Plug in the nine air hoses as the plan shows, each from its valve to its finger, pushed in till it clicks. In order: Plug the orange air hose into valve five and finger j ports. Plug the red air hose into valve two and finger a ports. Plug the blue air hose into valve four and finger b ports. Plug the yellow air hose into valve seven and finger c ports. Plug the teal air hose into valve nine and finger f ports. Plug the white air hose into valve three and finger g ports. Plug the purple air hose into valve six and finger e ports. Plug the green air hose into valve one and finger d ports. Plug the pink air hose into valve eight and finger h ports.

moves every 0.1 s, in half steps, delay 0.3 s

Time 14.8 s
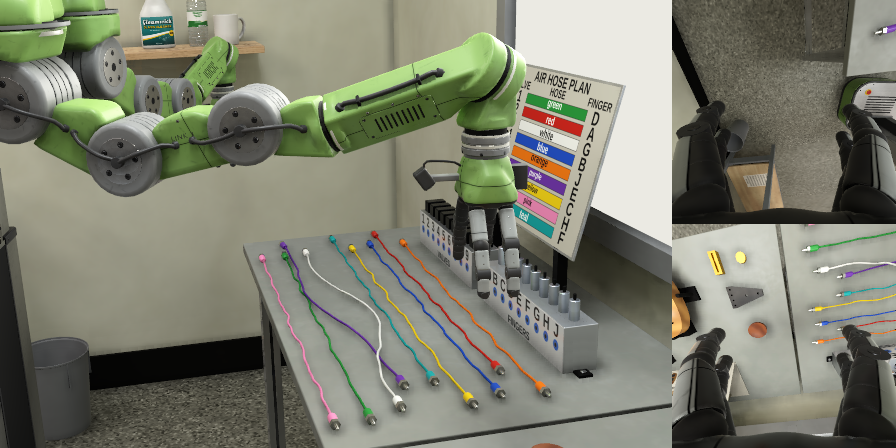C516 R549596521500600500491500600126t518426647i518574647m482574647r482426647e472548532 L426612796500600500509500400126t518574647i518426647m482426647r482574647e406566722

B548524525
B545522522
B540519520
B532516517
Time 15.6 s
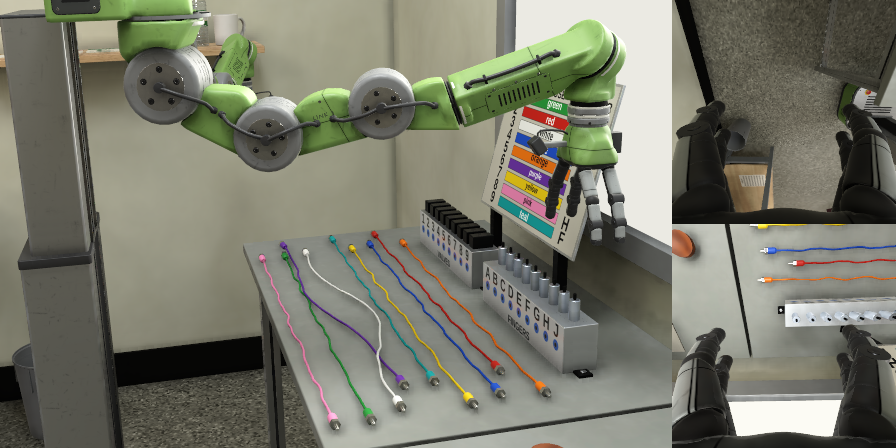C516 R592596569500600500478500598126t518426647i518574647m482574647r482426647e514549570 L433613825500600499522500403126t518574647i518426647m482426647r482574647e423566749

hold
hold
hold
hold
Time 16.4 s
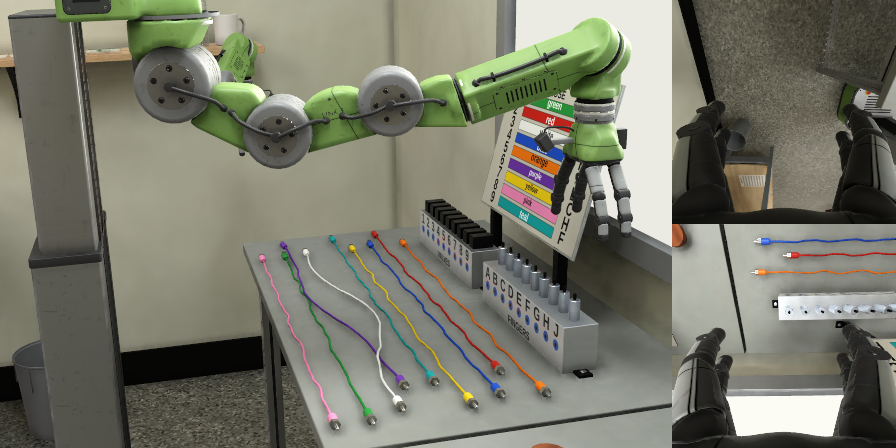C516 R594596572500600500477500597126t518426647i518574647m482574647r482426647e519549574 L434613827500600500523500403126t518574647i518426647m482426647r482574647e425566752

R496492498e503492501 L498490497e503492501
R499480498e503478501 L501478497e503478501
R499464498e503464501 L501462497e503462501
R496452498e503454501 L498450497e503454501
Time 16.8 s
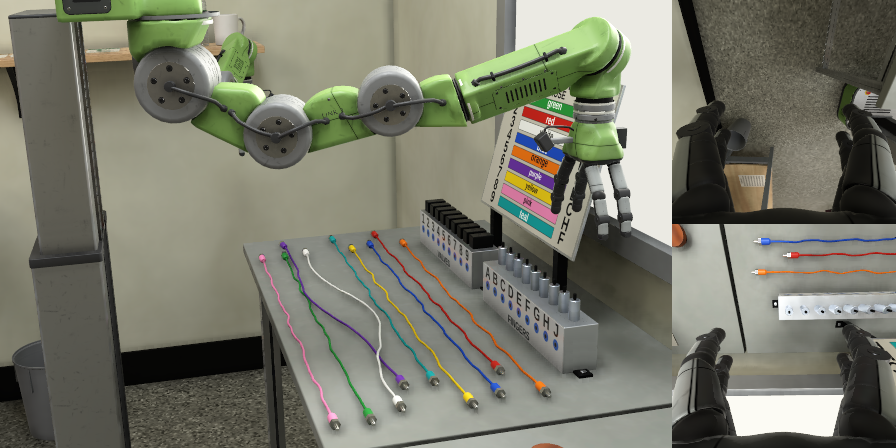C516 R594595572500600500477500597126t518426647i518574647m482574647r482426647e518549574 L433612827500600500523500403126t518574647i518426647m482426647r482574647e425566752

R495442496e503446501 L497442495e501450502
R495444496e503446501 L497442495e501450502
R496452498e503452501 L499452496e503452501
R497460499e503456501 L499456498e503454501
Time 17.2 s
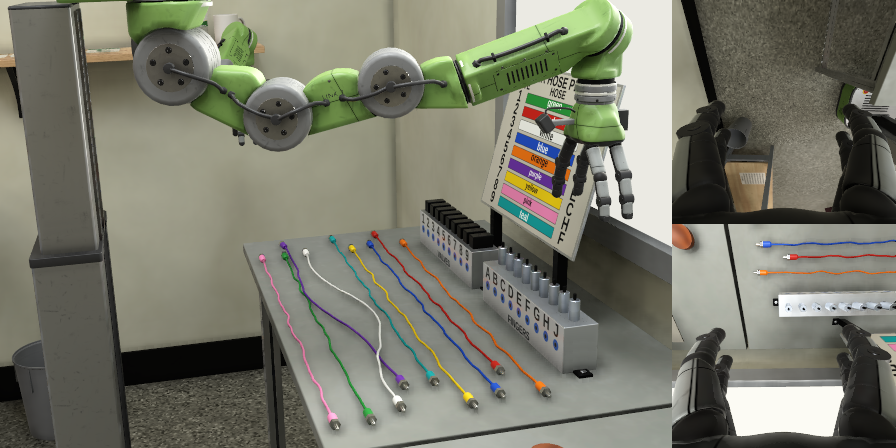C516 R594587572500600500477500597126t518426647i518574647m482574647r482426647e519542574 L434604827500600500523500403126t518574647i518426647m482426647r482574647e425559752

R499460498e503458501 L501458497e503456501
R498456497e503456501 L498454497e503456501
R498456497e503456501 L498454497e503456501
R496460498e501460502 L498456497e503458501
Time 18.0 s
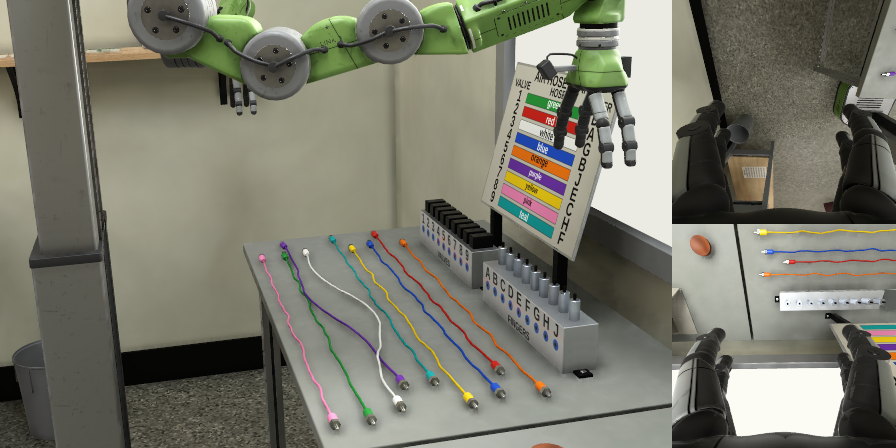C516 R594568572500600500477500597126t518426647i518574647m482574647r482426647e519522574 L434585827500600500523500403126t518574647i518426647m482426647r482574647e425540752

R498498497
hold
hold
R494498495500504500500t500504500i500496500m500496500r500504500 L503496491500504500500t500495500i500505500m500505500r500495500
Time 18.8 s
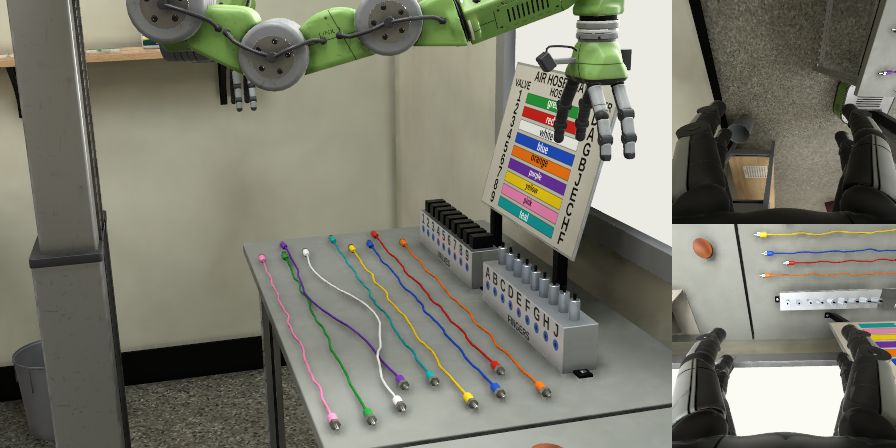C516 R594566572500600500479500598126t518428647i518571647m482571647r482429647e518519574 L434583826500600500521500402126t518571647i518429647m482429647r482571647e425537752

R484500487500526500500t500505500i500489500m500489500r500511500 L556496444500528500500t500495500i500511500m500511500r500489500
R484498487502526499500t500505500i500489500m500489500r500511500 L559498440500526500500t500495500i500511500m500511500r500489500
R484498487500526500500t500506500i500489500m500489500r500511500 L562498438497526499500t500494500i500511500m500511500r500489500
R484498487501526502500t500507500i500489500m500489500r500511500 L562498438497526499500t500493500i500511500m500511500r500489500
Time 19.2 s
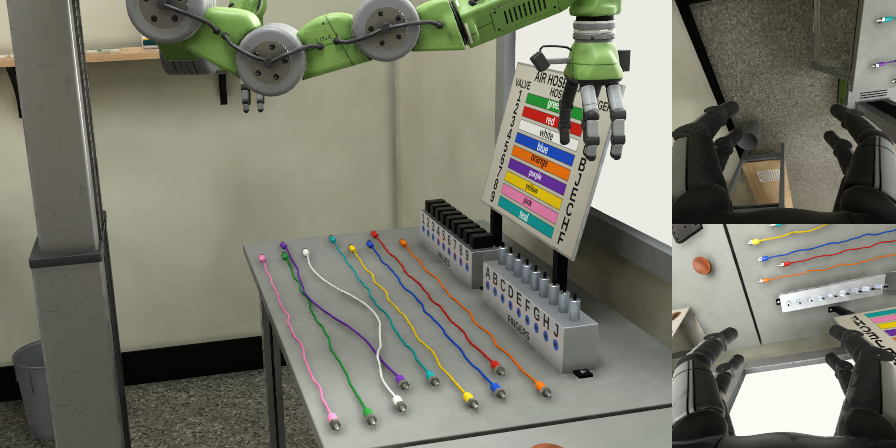C516 R593566571500600499496501600100t518441647i518557647m482557647r482443647e517521574 L443583818500600501504501400099t518559647i518443647m482443647r482557647e429543747

R482500488501526502500t500508500i500489500m500489500r500511500 L561498441497528499500t500492500i500511500m500511500r500489500
R482506488500526500500t500509500i500489500m500489500r500511500 L561498441498528501500t500491500i500512500m500512500r500488500
R484514487500528500500t500509500i500488500m500488500r500512500 L563498440498526501500t500491500i500512500m500512500r500488500
R484526487500528500500t500509500i500488500m500488500r500512500 L563498440499526498500t500491500i500512500m500512500r500488500
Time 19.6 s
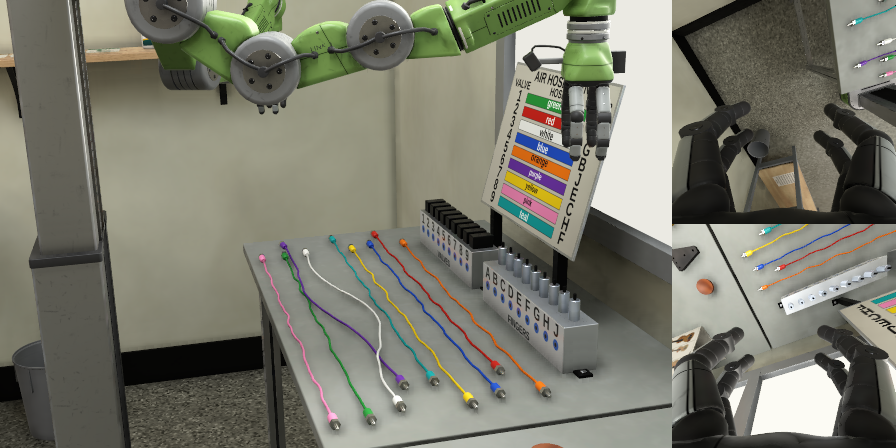C516 R590566569500600500515500599079t518449647i518544647m482544647r482456647e515524573 L457583806500600501485501401079t518551647i518456647m482456647r482544647e435547738

R484540487500526500500t500509500i500487500m500487500r500513500 L560498439499528498500t500491500i500512500m500512500r500488500
R484554487500526500500t500511500i500487500m500487500r500513500 L560498439497528499500t500489500i500513500m500513500r500487500
R484562487500526500500t500512500i500489500m500489500r500511500 L561498441498526501500t500488500i500511500m500511500r500489500
R485566489500526500500t500513499i500494499m500494499r500506499 L561502441500526500500t500487500i500506500m500506500r500494500
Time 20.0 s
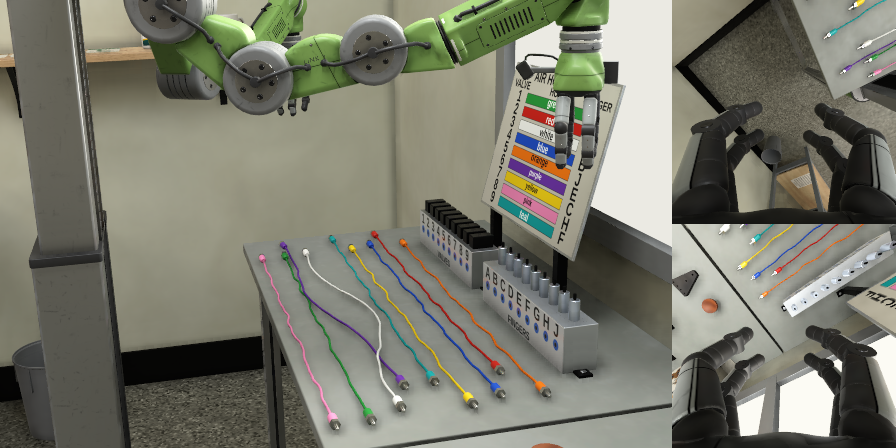C516 R587571566500600500535500594055t518460647i518531647m482531647r482469647e513529572 L470583794500600501465501406055t518540647i518470647m482470647r482530647e440549729

R485568489500526500500t500513499i500496499m500496499r500504499 L561506441499526498500t500487500i500504500m500504500r500496500
R483568490500526500500t500504499i500493498m500493498r500507498 L561516441499526498500t500496499i500507498m500507498r500493498
R485568489500526500500t500511496i500480492m500480492r500520492 L560528442499526498500t500488495i500520492m500520492r500480492
R485566489500526500500t500503500i500500501m500500501r500500501 L560544442500528500500t500496500i500500499m500500499r500500499
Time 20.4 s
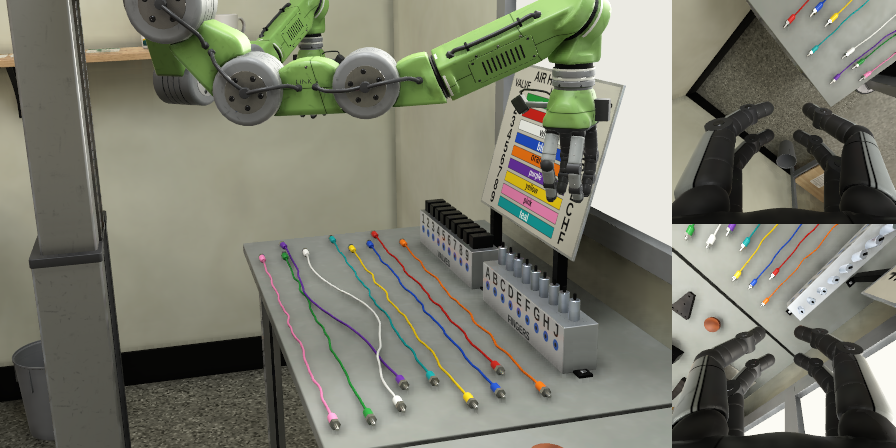C516 R584584564500600500552500585029t518474647i518519647m482519647r482481647e510541571 L484584782500600501447500415029t518526647i518481647m482481647r482519647e445549721

R482568488500528500500t500507499i500494498m500494498r500506498 L560556442498528501500t500490498i500509497m500509497r500491497
R483566490500528500500t500514495i500486493m500486493r500514493 L561564441500526500500t500502502i500489504m500490504r500510504
R485566489502526499500t500499501i500507502m500507502r500493502 L561564444499526498500
R485566489502526499500 L560566442499528498500
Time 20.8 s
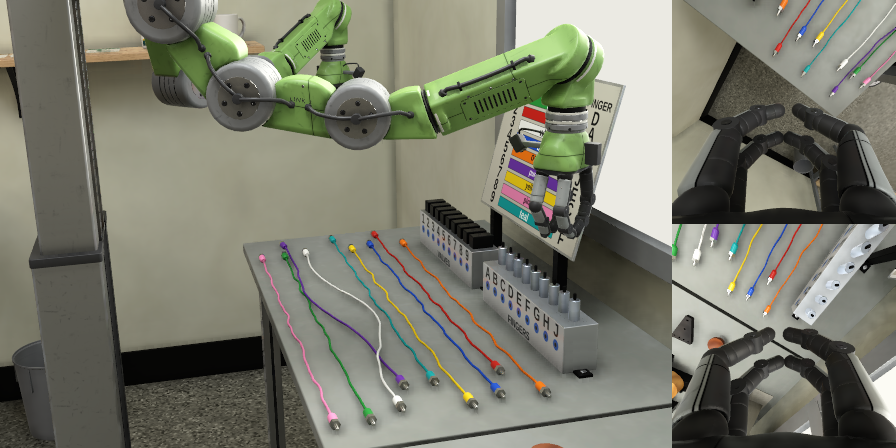C516 R581599562500600500568501573010t518483645i518509644m482509644r482491644e507552570 L497591769500600500431500427009t518516645i518491643m482491643r482509643e450554715

R483568490499526498500 L560566442501526497500i500496501
R483566490499526498500 L560566442501526497500
R483566490500526500500 L560566442499526498500r500501500
R485566489500526500500 L560564442501526497500
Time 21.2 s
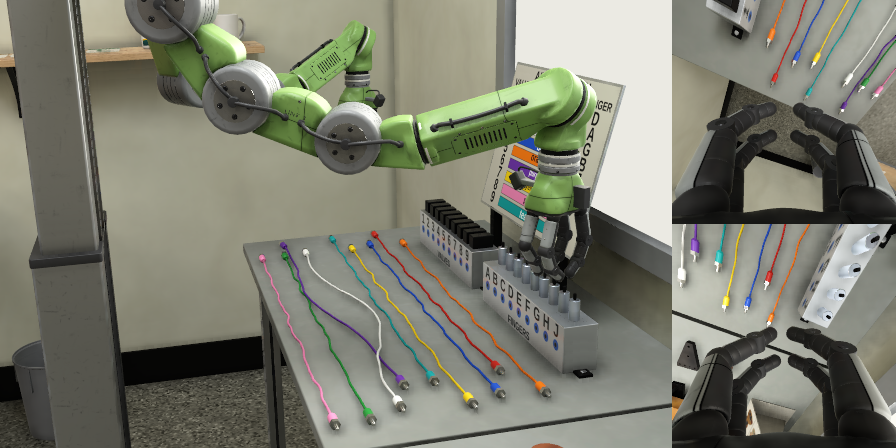C516 R579613560500600500581500558014t518484646i518514646m482514646r482486646e503561569 L511605758499600500418499442018t518517646i518483646m482484647r482516647e455564709

R485566489501526497500 L560564442501526497500
R486566490501526497500 L556564447501528497500
R487564492500526500500e494510499 L547564456501526497500e526442485
R489554495500522500500 L535556466501522497500
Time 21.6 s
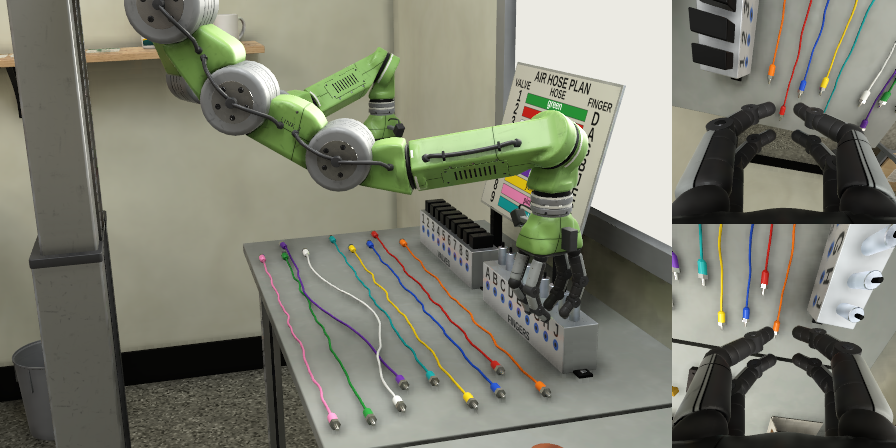C516 R576628557499600500591501541019t518482646i518517647m482517647r482483647e500567569 L524620745500600500409500459019t518518646i518483646m482483647r482517647e460570704

R492544496499518498500 L524550474501518497500
R492532498499510498500 L510536486501510497500
R497516499 L503516498501504497500
R497506499 L497508499
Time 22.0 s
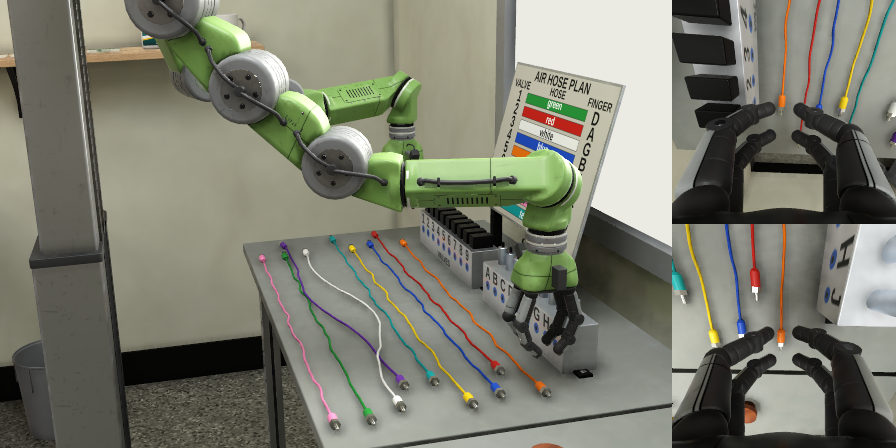C516 R574641556499600500597501525019t518482646i518517647m482518647r482482647e498570568 L534633736499600500403499476019t518518646i518483646m482483647r482518647e465564700

hold
hold
hold
hold
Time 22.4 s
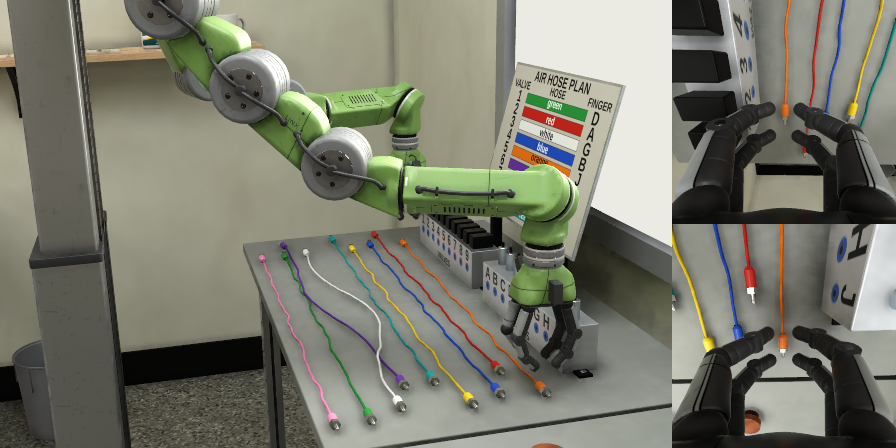C516 R573645556500600500598500522019t518482646i518517647m482518647r482482647e498570568 L535637735500600500402500479019t518518646i518483646m482483647r482518647e466565700

hold
R496496501 L496496501
hold
R496496501
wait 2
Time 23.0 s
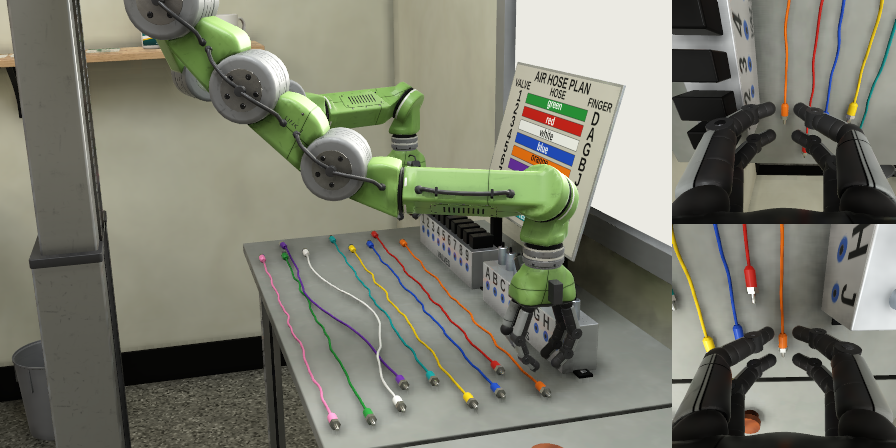C516 R573645556500600500598500522019t518482646i518517647m482518647r482482647e498570568 L535637736500600500402500479019t518518646i518483646m482483647r482518647e466565700

R496502501500502500500 L496506501502500492500
R497506502 L494512499504500485500
R495510503502502499500 L491522497504500481500
R496512501502502499500 L492526498504502478500
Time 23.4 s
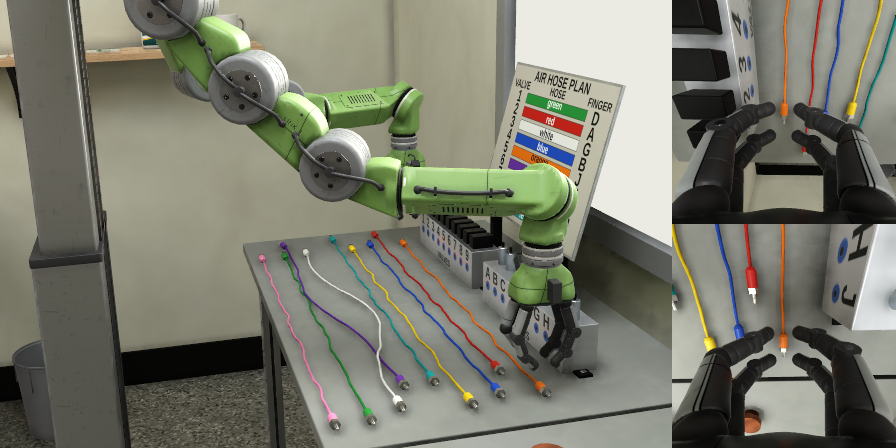C516 R573645556500600500598500522019t518482646i518517647m482518647r482482647e497571568 L535636736501600500402501479019t518518646i518483646m482483647r482518647e466565700

R494516499 L492532498
R497518499 L496534501503500493500
R498522501 L500538500
R500520500 L500542500
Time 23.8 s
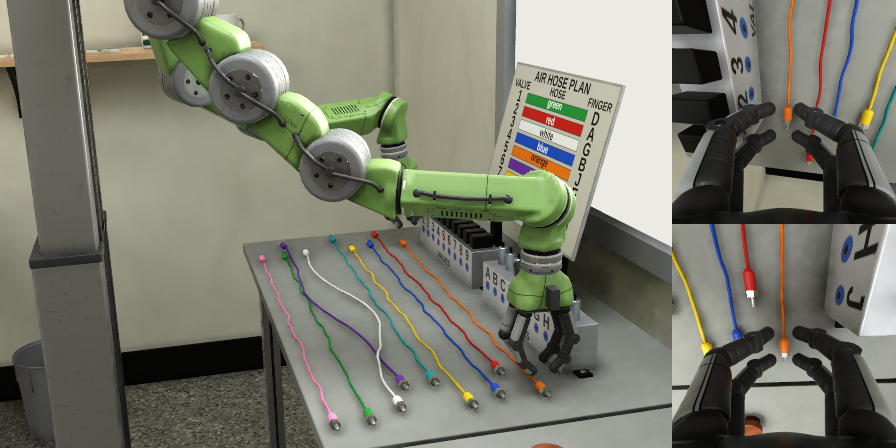C516 R573648556500600500598500520019t518482646i518517647m482518647r482482647e497571568 L533642735515599503403515480019t518518646i518483646m482483647r482518647e458572696

R498518501 L497536499
R497514499 L494528499
R496508501 L497514499499500498500
L497508499
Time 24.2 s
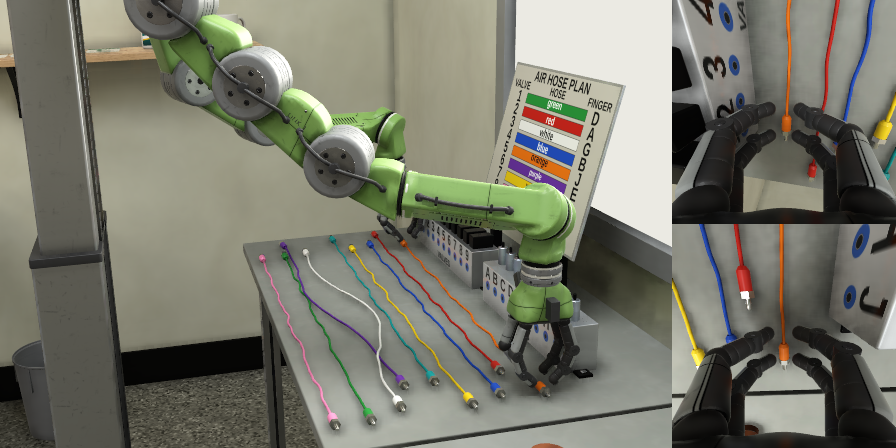C516 R573653556500600500598500520019t518482646i518517647m482518647r482482647e499569568 L534650735516599504403516480019t518518646i518483646m482483647r482518647e457574696

hold
R497498499
hold
hold
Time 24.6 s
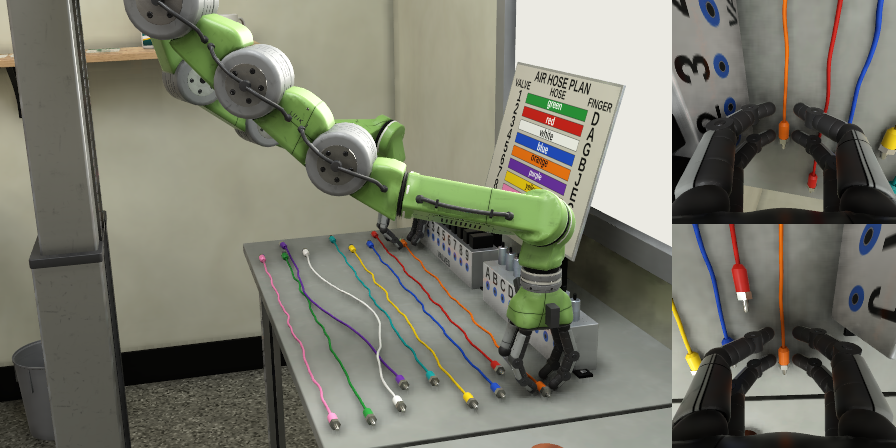C516 R573654556500600500598500520019t518482646i518517647m482518647r482482647e500568568 L534654735516599503403516480019t518518646i518483646m482483647r482518647e457575696

hold
R496500501 L498500501
L498502501
L497504499499500503500
R498500501 L497504499499500506500
R497502499 L497504499500500510500
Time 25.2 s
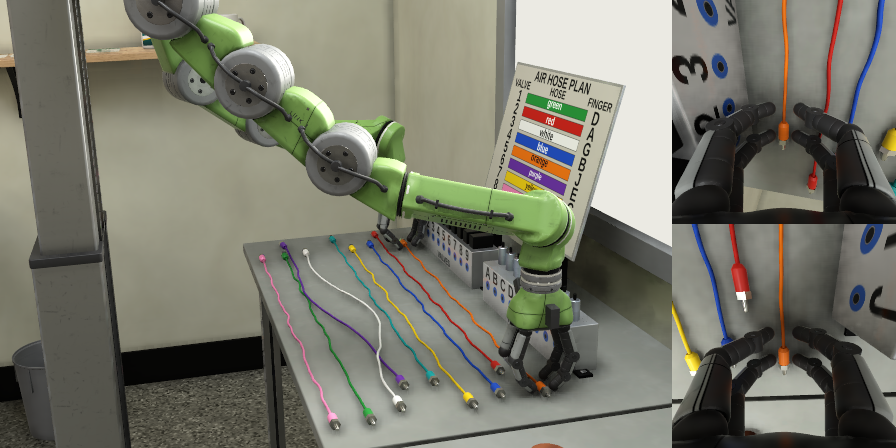C516 R573655556500600500598500520019t518482646i518517647m482518647r482482647e500568567 L534654735516599503403516480019t518518646i518483646m482483647r482518647e458575696

R497504499 L494506499497500514500t500500501
L492504498496500515500
L492504498496500515500r500502501
L494504499499500513500t500503501
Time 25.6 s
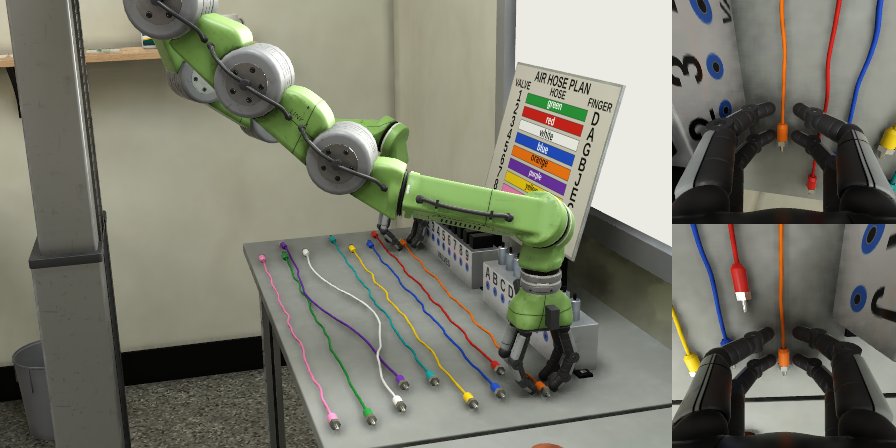C516 R573655556500600500598500520019t518482646i518517647m482517647r482483646e500568567 L533655735511599503403511480018t518517646i518483646m482483647r482516646e460573697

L494504499500500510500t500504501r500503501
R496504501 Lr500503501
Lt500504501m500499500r500503501
hold
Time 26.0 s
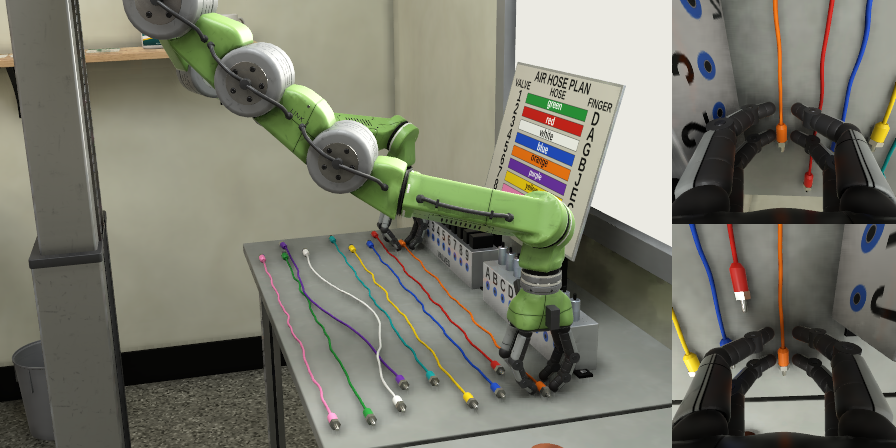C516 R573655556500600500598500520019t518482646i518517646m482517646r482482646e500568567 L532655735501600501402502479017t518515646i518483646m482483647r482516646e466568700

hold
R496506501i500501500 L496508498
R496510501t500502500i500498500m500498500r500502500 L496510498t500499501i500502500m500502500r500499501
Rt500504500i500496500m500496500r500505500 Lt500496500i500505500m500505500r500496500
Rr500504500 Lt500495500r500495500
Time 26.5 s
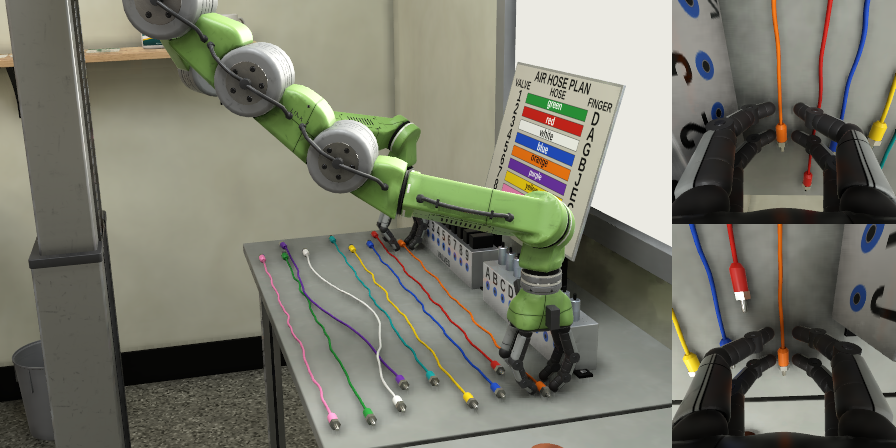C516 R573655556500600500598500520019t518482646i518517646m482517646r482482646e501567567 L532655735500600500402500479019t518518647i518482646m482483647r482517646e468567701

Rt500504500i500496500m500496500r500504500 Lt500495500i500505500m500505500r500495500
Rt500504500i500496500m500496500r500504500 Lt500495500i500504500r500496500
Lt500496499i500506498m500506498r500493498
Rt500502499i500496498m500495498r500504498 Lt500489495i500517492m500518492r500481492
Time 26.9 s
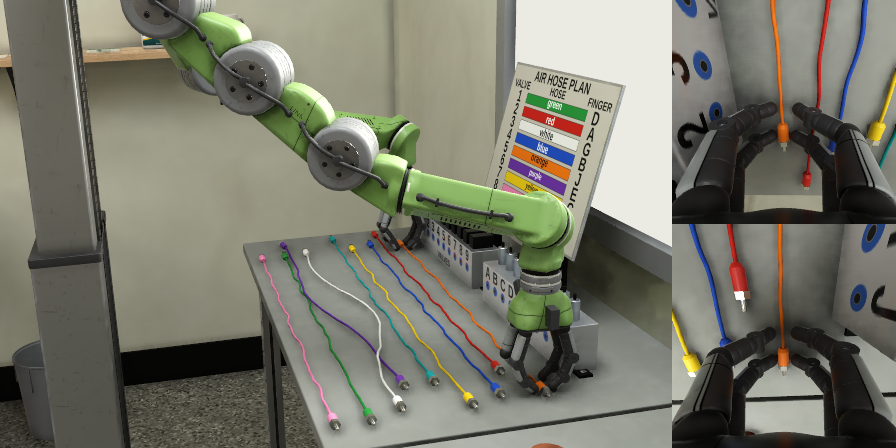C516 R573655556501600500598499520014t518485646i518515646m482515646r482485646e501567567 L532655735500600500402500479014t518516647i518486646m482486647r482515646e468567701

Rt500509496i500485493m500483493r500516493 Lt500480489i500528484m500531483r500469483
Rt500517491i500475486m500473485r500527486 Li500526485m500531483r500469483
Rt500518490i500474485m500470483r500530484 Lt500482490i500526485m500531483r500468483
Rr500530484 L496508498
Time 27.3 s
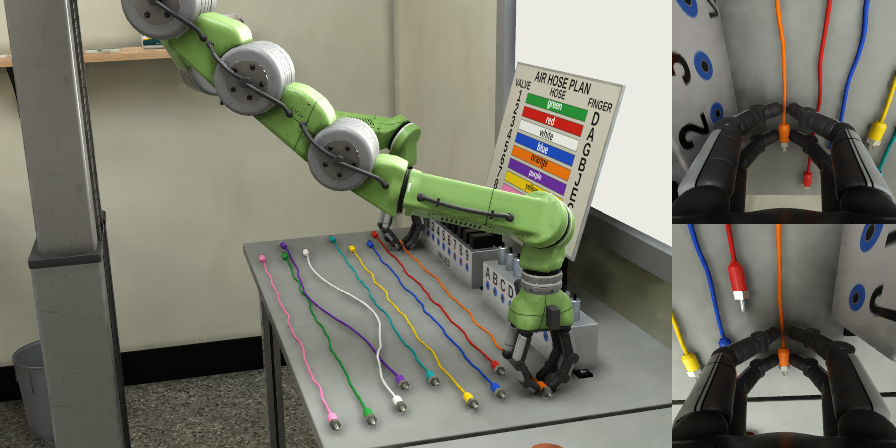C516 R573655556501600500598499520006t518489646i518511646m482513646r482486646e501567567 L532655735500600501402500479001t518509645i518492645m482488646r482513646e468567701

Lt500484491i500523486m500530483r500469483
Li500522487m500529484r500469484
Lt500485492r500470484
hold
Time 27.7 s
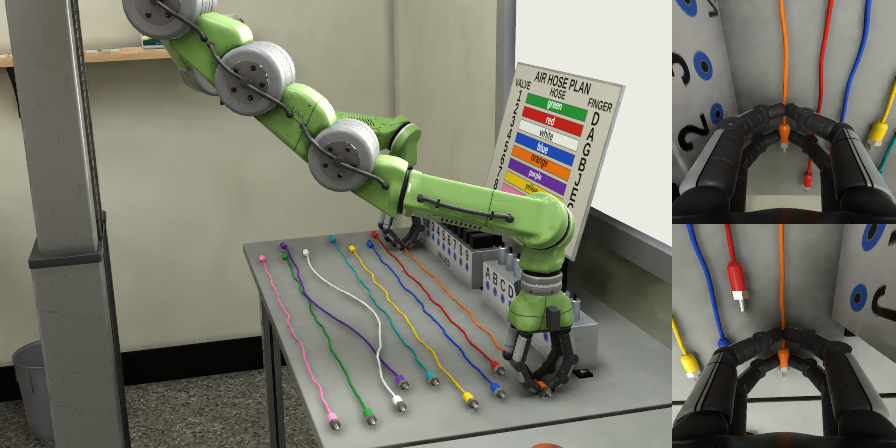C516 R573656556501600500598499520000t518492644i518505643m482511645r482488645e501567567 L532655735500600501402500479000t518507644i518495644m482490645r482512645e468567701

R494504502 Lt500484492m500530484r500469484
R493496500 L493498497t500484491i500523486m500530483r500469483
R491484501 L492486496r500468483
R488462501500492500500 L491464494499508498500i500524485m500531482
R484442501500482500500 L490442490499518498500
R481436504500468500500 L486434480500532500500t500483491
R481442508500456500500 L490436471500544500500
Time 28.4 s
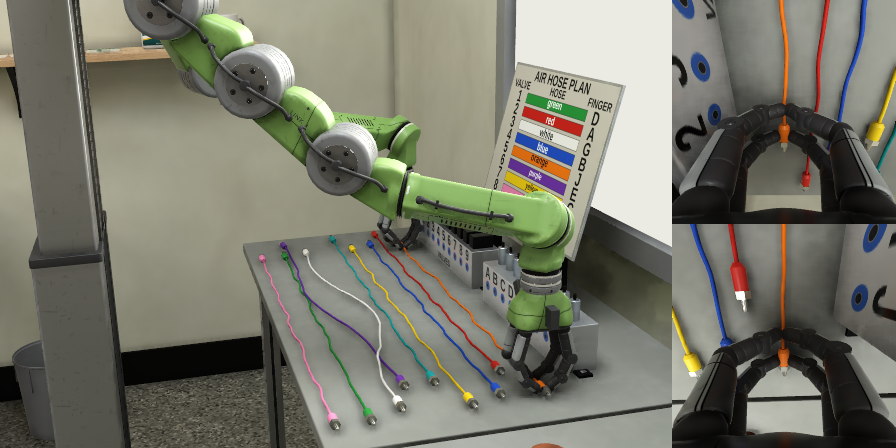C516 R573655556500600500598500520000t518492644i518505643m482511645r482488645e499569568 L532655735499600501402500479000t519507644i518495644m482489646r482512646e466568700

R487460513501448502500 L498448462498550501500
R492478517499446503500 L506458459499550503500
R495492518499448503500 L509470457499550503500r500468482
R495498518500448500500 L509480457500552500500
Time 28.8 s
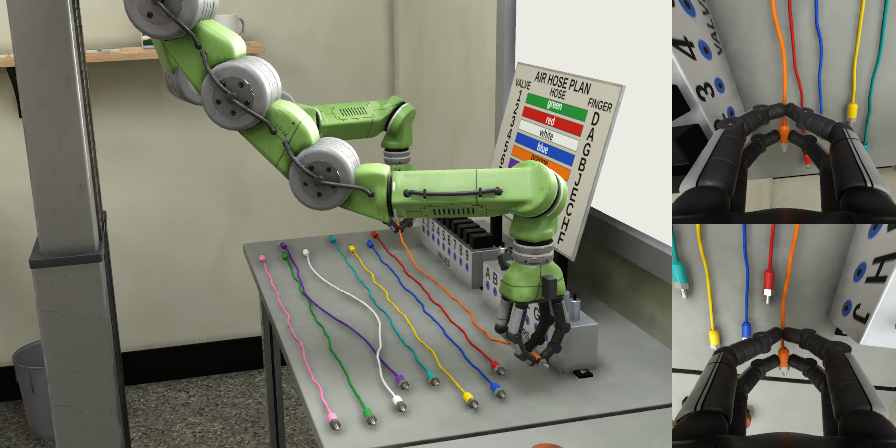C516 R570643557501600500591499541000t518492644i518505643m482511645r482488645e493574569 L530642731501600501400501501000t519507644i518495644m482489646r482512646e461569696

R492498517500448500500 L508488456500552500500
R492498517500448500500 L507494457500550500500
R492498517500448500500 L505498458498550501500
R494498519500448500500 L507502457498550501500
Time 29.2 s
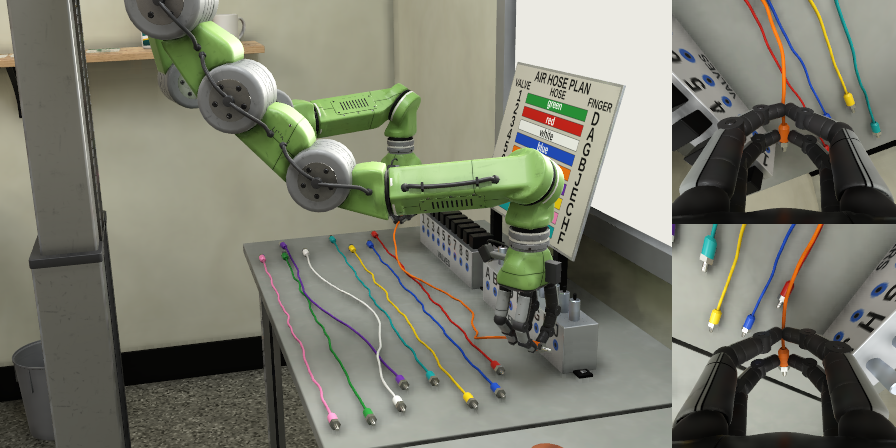C516 R569640560500600500569500573000t519492644i518505643m482511645r482488645e492575570 L532636722500600500407500538000t519507644i518495644m482489646r482512646e460568692

R494498519500448500500 L508508458498550501500
R495500518500448500500 L508516458500550500500
R494504516500448500500 L509524460499550498500
R497508517500450500500 L508530463499550498500
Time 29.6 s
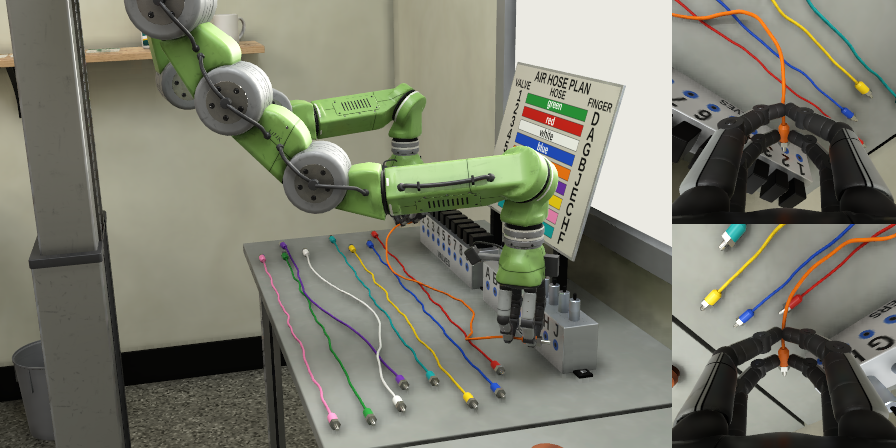C516 R568640564500600500536500593000t519492644i518505643m482511645r482488645e490576572 L534635713500600500428500569000t519507644i518495644m482489646r482512646e460568688

R502516513500454500500 L510532472500546500500
R506524513500460500500 L513532479500540500500
R508526509500474500500 L513528491499526498500
R509522506500488500500 L511522498499512498500
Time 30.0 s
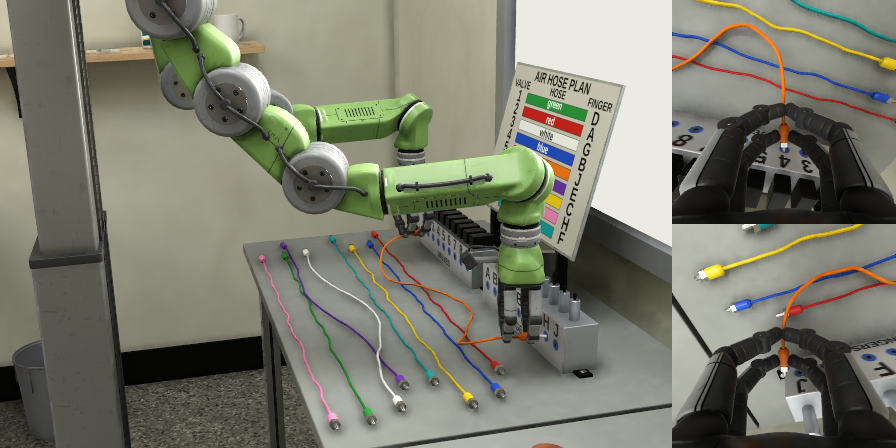C516 R567641568500600500499500600000t519492644i518505643m482511645r482488645e490576573 L536640704500600500458500591000t519507644i518495644m482489646r482512646e461569685

R506512501 L507512503
R501504502 L503504501
hold
hold
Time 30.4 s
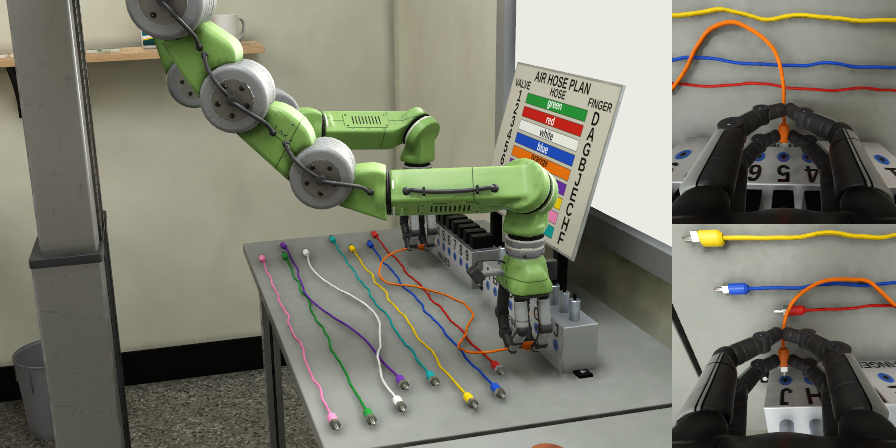C516 R569646570499600500478500598000t519492644i518505643m482511645r482488645e493575574 L539646702499600500478500597000t519506644i518495644m482489646r482512646e465569685

hold
hold
R500498500 L498500501502500499500
L499498503
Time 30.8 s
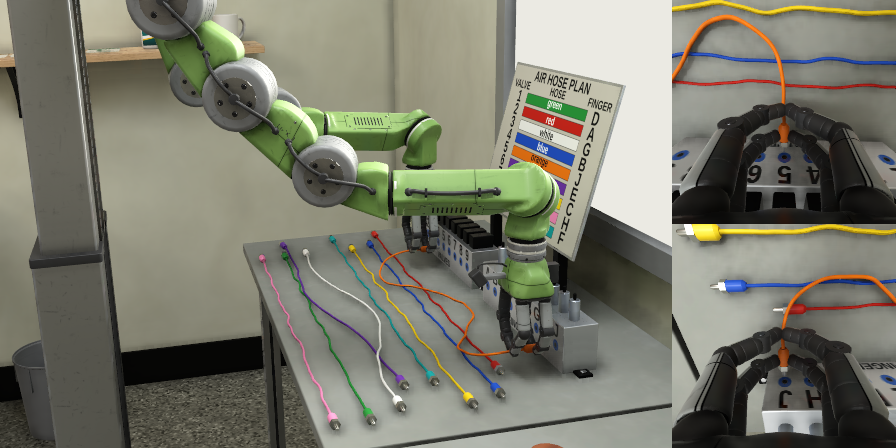C516 R570647570499600500478500598000t519492644i518505643m482511645r482488645e493574574 L540647702500600500478500597000t519506644i518495644m482489646r482512646e466568685

L499498503501502497500e504494502
R498496501 L502496503e506492501
R501496502 L504498502501502497500e508494502
R504496502 L507498503
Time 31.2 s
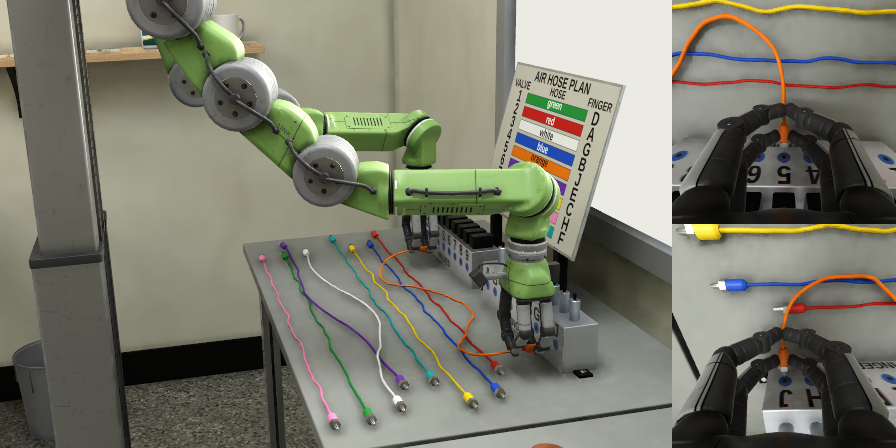C516 R570647570500600500478500598000t519492644i518505643m482511645r482488645e494574574 L540647702500600500478500597000t519506644i518496644m482489646r482512646e466569685

R506496501 L507498503
R504498502 L507498503
R505498504 L507498503
R507498503 L507498503
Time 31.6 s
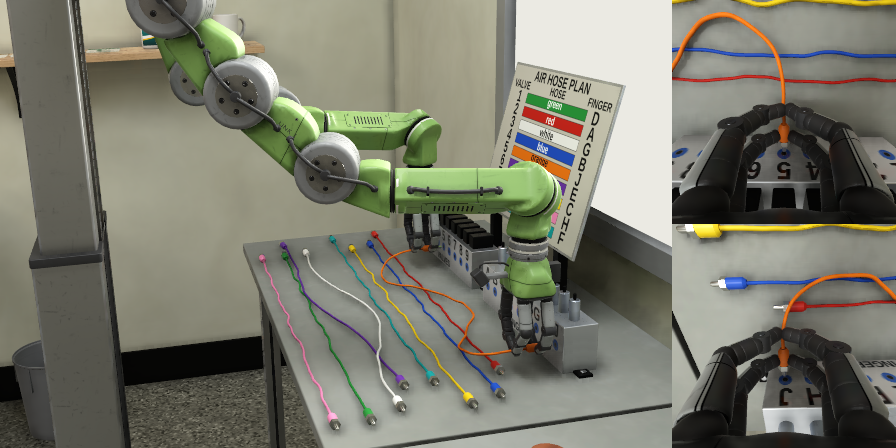C516 R571647570500600500478500598000t519492644i518505643m482511645r482488645e494573574 L541647702502600501479500598000t519506644i518496644m482489646r482512646e466567685

R507498503 L507496503m500532482
R507498503 L509496503
R509496503 L512496504
R512496504 L515496504
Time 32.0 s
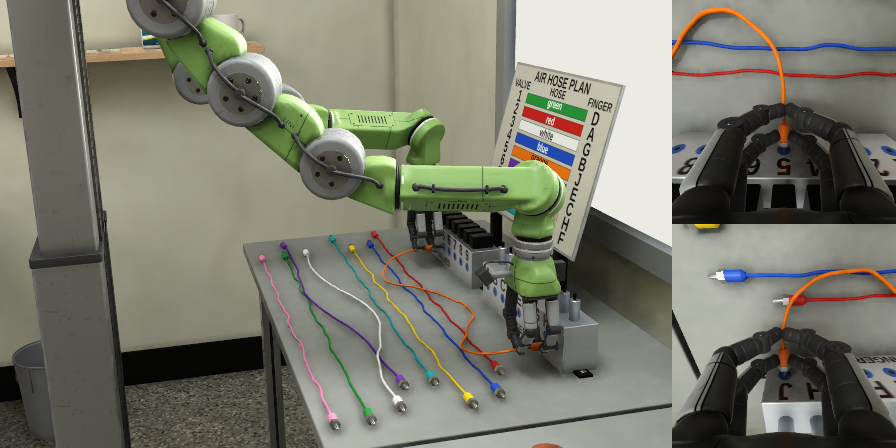C516 R573647570500600500478500598000t519492644i518505643m482511645r482488645e497571574 L543647703502600500479500598000t519507644i518496644m482489646r482512646e468566685

R515496504 L513498505
R517496503 L516496506
R517496503 L519494506
R521494505 L522494507
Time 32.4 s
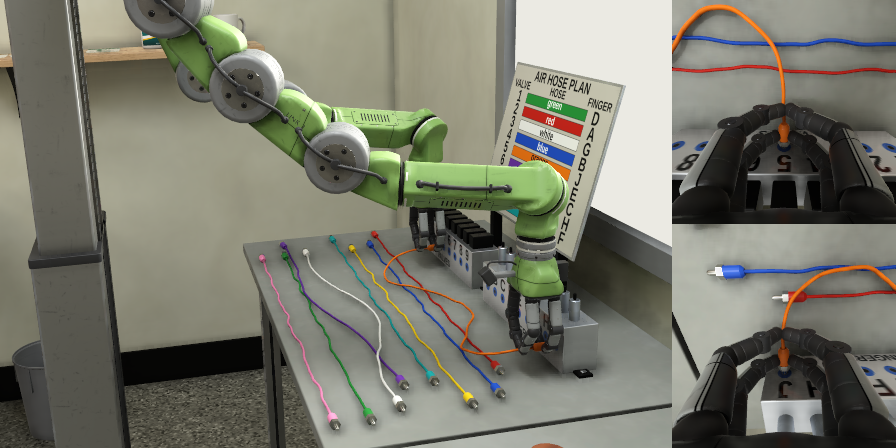C516 R574647571499600500478500598000t519492644i518505643m482511645r482488645e499569574 L544647703501600500479500598000t519507644i518496644m482489646r482512646e471565686

R523494506 L525494507
R526492506 L527494508
R525492505 L525494507
R522492504 L525494507
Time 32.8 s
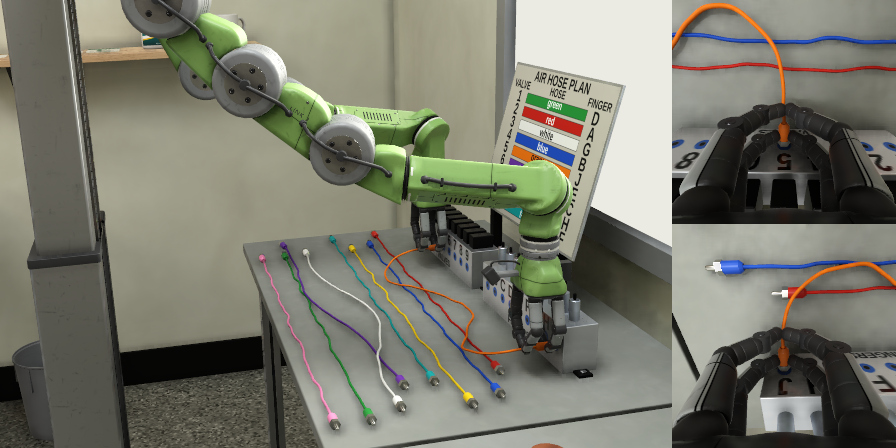C516 R575647571499600500478500598000t519492644i518505643m482511645r482488645e502566574 L545647703501600500479500598000t519506644i518496644m482489646r482512646e473564686

R522492504499498496500m500471484
R517492503 L519494506
R514494503 L516494506
R508494502 L511496505
